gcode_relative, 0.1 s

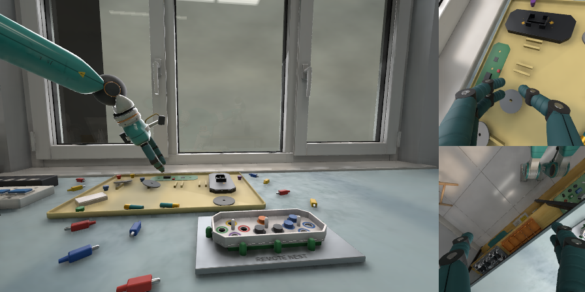R 346 -270 237, 0 0 -100, 0 100 0, 126, tips 0 -75 146, 12 74 147, -12 74 147. L 493 496 74, 52 -7 -85, -49 -84 -24, 21, tips 0 20 146, 12 -19 147, -12 -19 147. Base. Head 34 6. Camera 163 52 183, 82 56 -10, 56 -83 0

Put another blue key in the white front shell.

T2 G91 G1 X-1.4 Y21.0 Z-5.9 A0.2 B0.3 C-2.3 S21.2
